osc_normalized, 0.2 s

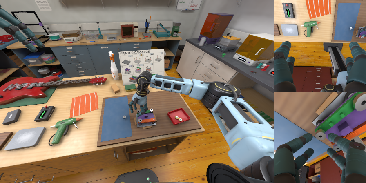R 440 -67 959, -19 21 -96, -73 -68 0, 29, tips 19 -23 131, 19 23 131, -19 22 131, -19 -22 131. L 476 303 1351, 0 0 -100, 0 -100 0, 112, tips 19 66 131, 19 -66 131, -19 -66 131, -19 66 131. Base. Head -10 45. Camera 134 -14 1449, 69 -12 -71, -17 -98 0

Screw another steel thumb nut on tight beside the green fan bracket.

[-0.016, -0.036, 0.001, 0.002, 0.015, 0.652, 0.48, 0.000, 0.000, 0.000, 0.000, 0.000, 0.000, 0.000, 0.000, 0.000, 0.000, 0.000, 0.000, 0.000, 0.000, 0.000, 0.000, 0.000, 0.000, -1.00, 0.000, 0.000, 0.000, 0.000, 0.000, 0.000, 0.000, 0.000, 0.000, 0.000, 0.000, 0.000, 0.000, 0.000, 0.000, 0.000, 0.000]
